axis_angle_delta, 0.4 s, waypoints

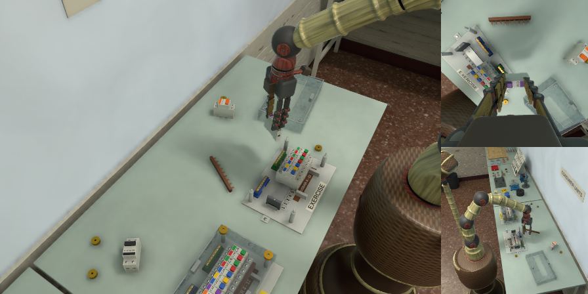R 547 -21 185, 1 -1 -100, 71 -71 2, 43. Base. Camera 421 829 975, 23 -63 -74, -94 -34 0

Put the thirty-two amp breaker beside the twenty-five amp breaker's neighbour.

position: -6.9 11.9 -0.2; rotation: 0.01 0.02 1.00 28.2; gripper: 3.3
base: 0.0 0.0 0.0
